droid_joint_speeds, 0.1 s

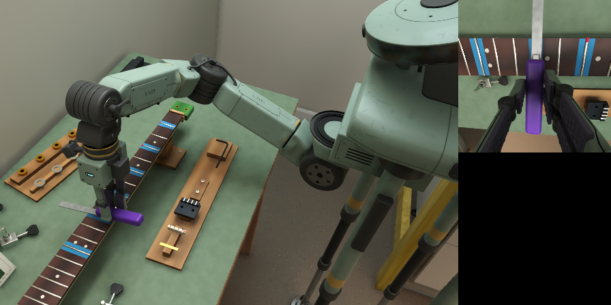R joints 5 108 -70 85 -67 105 87, 601 358 1042, -8 11 -99, 1 -99 -12, 23. Torso joints 607. Base. Camera 235 775 1750, 21 -67 -71, -92 -38 9

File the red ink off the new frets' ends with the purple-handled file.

[0.02, 0.05, 0.03, -0.10, 0.02, 0.07, -0.08, 1.00, 0.000, 0.000, 0.000, 0.00]
